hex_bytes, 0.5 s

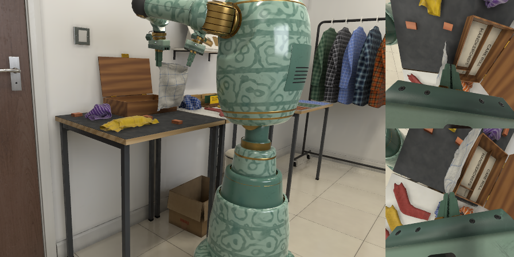R -20 18 1700, -30 93 -20, -95 -29 5, 2. L -170 23 1539, -2 99 14, -75 -10 65, 2. Base. Camera 1094, 1 22 98, 100 -4 0

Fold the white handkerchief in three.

8596BD99982D78F6B3F948186F89CB7E2837824F93800800800
